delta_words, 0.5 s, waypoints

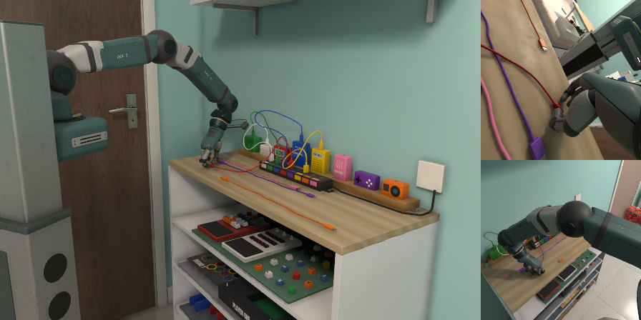R -105 371 1407, -8 99 10, -49 5 -87, 9, tips 17 30 107, 18 64 108, 6 43 74. Base. Camera 376, 0 24 97, 100 -1 0

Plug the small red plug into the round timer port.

R right 1 down 3 away 1 close 7t500505500i500495500m500500501 B500500500
